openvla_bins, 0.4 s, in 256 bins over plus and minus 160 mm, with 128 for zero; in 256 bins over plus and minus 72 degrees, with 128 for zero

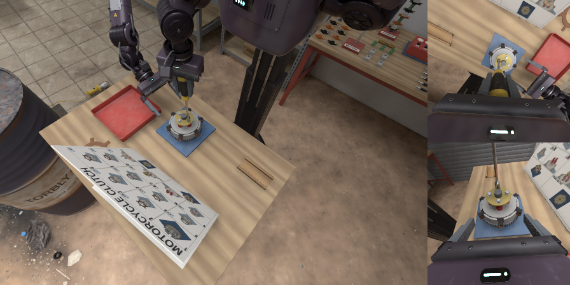R -176 -149 757, 61 75 24, -66 65 -38, 110. L -88 -157 578, -4 46 89, -95 -30 11, 29. Base. Camera 1539, 4 -47 -88

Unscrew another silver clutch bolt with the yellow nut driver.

128 128 128 128 128 128 255 128 128 128 129 113 100 1 128 128 128
